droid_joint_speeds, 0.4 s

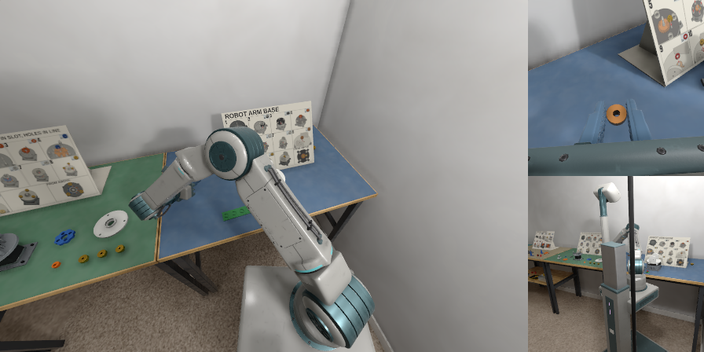R joints -41 49 38 95 85 -86 135, 464 454 100, 86 -23 -45, -26 -97 0, 25. Torso joints 483. Base. Head 2 48. Camera 2 153 643, 67 2 -74, 4 -100 0

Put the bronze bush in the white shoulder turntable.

[0.30, -0.31, 0.04, 0.39, 0.30, -0.17, 0.24, 0.85, 0.004, 0.000, 0.000, 0.000, 0.00, 0.00]
